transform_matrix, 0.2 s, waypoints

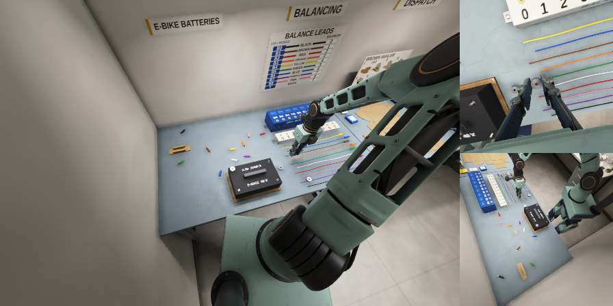R 477 -147 90, 1 0 -100, 37 -93 1, 23. Base. Camera -9 142 752, 56 6 -83, 10 -99 0
matrix: 0.927 0.374 0.005 0.477 0.374 -0.927 -0.005 -0.147 0.003 0.006 -1.000 0.090; gripper: 0.023
base: 0.000 0.000 0.000

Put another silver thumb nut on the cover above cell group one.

matrix: 0.917 0.398 0.006 0.473 0.398 -0.917 -0.005 -0.140 0.003 0.006 -1.000 0.127; gripper: 0.011
